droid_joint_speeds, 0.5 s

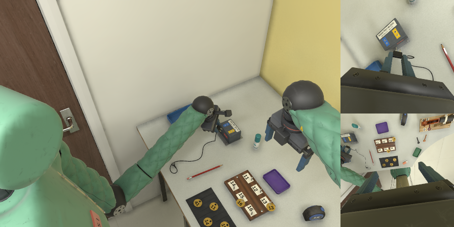R joints 85 38 -81 115 -91 97 -103, 680 -74 488, 0 0 -100, 0 -100 0, 110. L joints 11 0 9 101 1 -89 116, 774 333 110, 39 2 -92, -75 -57 -34, 25. Torso joints 923. Camera 192 -362 1242, 30 59 -75, 85 -52 -7

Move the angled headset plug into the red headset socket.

[0.00, 0.00, 0.00, 0.00, 0.00, 0.00, 0.00, 0.00, -0.13, -0.21, 0.26, 0.08, 0.22, 0.39, 0.20, 1.00, 0.000]
